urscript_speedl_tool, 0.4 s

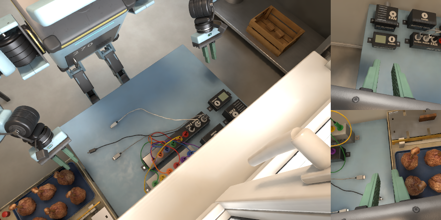R -301 791 135, 41 82 -40, -70 0 -72, 23. L 209 789 565, 31 82 -48, -83 -1 -56, 23. Base. Camera 991, 2 92 39, 100 -3 0

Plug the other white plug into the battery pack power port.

speedl(in_tool([0.000, 0.000, 0.000, 0.00, 0.00, 0.00]), a=5) # right
rq_move(202) # right
speedl(in_tool([0.000, 0.000, 0.000, 0.00, 0.00, 0.00]), a=5) # left
rq_move(202) # left
set_base([0.117, -0.010, 0.011])
